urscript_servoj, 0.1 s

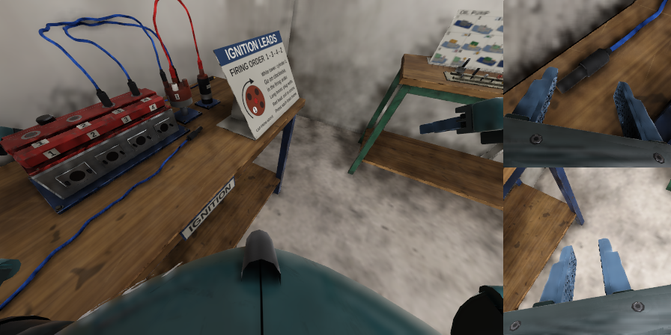R joints 120 95 -100 124 84 -67 21, 443 -389 174, 69 12 -71, 17 -99 0, 25. L joints 65 85 -68 62 105 -44 -23, 501 701 54, 69 11 -71, 15 -99 -1, 60. Torso joints 255. Base. Head 2 47. Camera 109 3 383, 69 3 -73, 4 -100 0
servoj([2.1025, 1.6601, -1.7393, 2.1579, 1.4648, -1.1616, 0.3704]) # right
rq_move(197) # right
servoj([1.1406, 1.4916, -1.1868, 1.0756, 1.8285, -0.7731, -0.3940]) # left
rq_move(115) # left
set_torso([0.255])
set_base([0.000, 0.000, 0.0000])
set_head([0.0388, 0.8121])

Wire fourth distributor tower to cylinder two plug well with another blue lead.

servoj([1.1553, 1.4129, -1.1721, 0.9828, 1.8051, -0.7878, -0.4169]) # left
rq_move(99) # left
set_head([0.0398, 0.8118])
